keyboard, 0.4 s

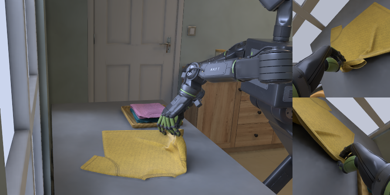R 124 538 1356, -8 100 -3, -98 -9 -17, 11, tips 16 38 121, 21 63 124, 4 66 124, -13 64 122, -28 67 109. L 130 421 1084, 24 97 5, 95 -24 18, 0, tips 15 -52 120, 25 -55 126, 4 -52 124, -12 -48 122, -28 -50 109. Base. Camera 1331, 1 27 96, 100 -4 0

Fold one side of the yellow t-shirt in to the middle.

R> a3 x8 thumb 0 3 0 index 0 -4 0 middle 0 -4 1 ring 0 -4 0 little 1 -3 0
